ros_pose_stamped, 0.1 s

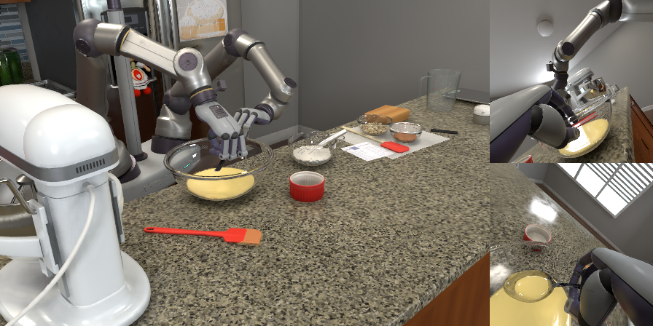R 575 -300 104, -7 -1 -100, 96 -28 -7, 0, tips 17 42 113, 23 53 113, 5 31 98, -10 29 100. L 498 -138 86, -2 -77 -63, -15 63 -76, 4, tips 17 -43 136, 24 -67 138, 5 -60 138, -13 -67 134. Camera 1148 -1169 542, -47 79 -39, 87 50 -4
right_pose: {position: {x: 0.5752, y: -0.3004, z: 0.1037}, orientation: {x: -0.799, y: -0.600, z: 0.032, w: 0.020}}
right_gripper: {position: 0.0000}
right_thumb: {thumb_x: 0.0173, thumb_y: 0.0424, thumb_z: 0.1131}
right_index: {index_x: 0.0233, index_y: 0.0535, index_z: 0.1128}
right_middle: {middle_x: 0.0055, middle_y: 0.0311, middle_z: 0.0977}
right_ring: {ring_x: -0.0105, ring_y: 0.0292, ring_z: 0.1005}
left_pose: {position: {x: 0.4985, y: -0.1385, z: 0.0855}, orientation: {x: 0.065, y: -0.901, z: 0.427, w: 0.040}}
left_gripper: {position: 0.0039}
left_thumb: {thumb_x: 0.0166, thumb_y: -0.0431, thumb_z: 0.1365}
left_index: {index_x: 0.0239, index_y: -0.0674, index_z: 0.1381}
left_middle: {middle_x: 0.0055, middle_y: -0.0596, middle_z: 0.1379}
left_ring: {ring_x: -0.0132, ring_y: -0.0673, ring_z: 0.1336}

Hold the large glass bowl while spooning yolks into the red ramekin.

right_pose: {position: {x: 0.6136, y: -0.2964, z: 0.1047}, orientation: {x: -0.801, y: -0.597, z: 0.029, w: 0.020}}
right_gripper: {position: 0.0001}
right_thumb: {thumb_x: 0.0183, thumb_y: 0.0473, thumb_z: 0.1096}
right_index: {index_x: 0.0235, index_y: 0.0518, index_z: 0.1113}
right_middle: {middle_x: 0.0055, middle_y: 0.0311, middle_z: 0.0995}
right_ring: {ring_x: -0.0105, ring_y: 0.0291, ring_z: 0.1000}
left_pose: {position: {x: 0.4985, y: -0.1383, z: 0.0855}, orientation: {x: 0.065, y: -0.900, z: 0.429, w: 0.040}}
left_gripper: {position: 0.0000}
left_thumb: {thumb_x: 0.0176, thumb_y: -0.0529, thumb_z: 0.1336}
left_index: {index_x: 0.0231, index_y: -0.0615, index_z: 0.1365}
left_middle: {middle_x: 0.0055, middle_y: -0.0557, middle_z: 0.1359}
left_ring: {ring_x: -0.0133, ring_y: -0.0661, ring_z: 0.1329}
